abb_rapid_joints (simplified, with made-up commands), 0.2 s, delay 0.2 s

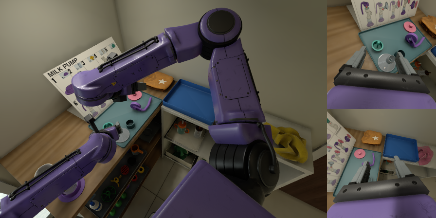R joints 130 39 54 115 22 141 61, 490 -300 1022, 24 -77 -60, -85 -46 26, 68. L joints 73 8 86 95 1 76 58, 532 -151 851, 70 -37 -61, -42 -91 7, 84. Torso joints 689. Base. Camera 104 -57 1402, 45 -47 -76, -72 -69 0
T_ROB_R: MoveAbsJ [129.9,38.8,53.5,115.0,22.5,141.4,60.8], v10, fine, tool0;
T_ROB_R: g_MoveTo 68.3;
T_ROB_L: MoveAbsJ [72.6,8.0,86.0,94.8,1.2,75.6,58.4], v10, fine, tool0;
T_ROB_L: g_MoveTo 83.9;
Set_torso [689.0];
Set_base [0.0,0.0,0.0];

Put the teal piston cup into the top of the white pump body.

T_ROB_R: MoveAbsJ [130.1,38.7,53.2,114.9,22.6,141.5,60.4], v10, fine, tool0;
T_ROB_L: MoveAbsJ [76.5,1.9,87.5,81.5,15.3,74.0,47.0], v300, fine, tool0;
